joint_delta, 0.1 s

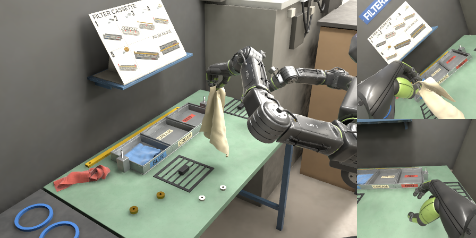R joints 57 60 -52 123 46 -65 95, 520 -185 159, 27 56 -78, 92 -40 3, 44, tips 15 17 124, 24 77 125, 6 77 125, -10 41 66, -22 39 60. L joints 125 46 -94 105 79 -65 49, 534 136 365, 29 -8 -95, -92 26 -30, 0, tips 17 -45 122, 24 -58 125, 7 -55 124, -10 -42 56, -22 -42 51. Torso joints 370. Base. Camera -11 1257 915, 47 -74 -48, -85 -52 -5

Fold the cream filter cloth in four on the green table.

R478502513507495525539499t500500500i500500500m500500500l500500500 L505473491501472474559500t500480490i497512496m499510495r500501500l500500500 B500500500
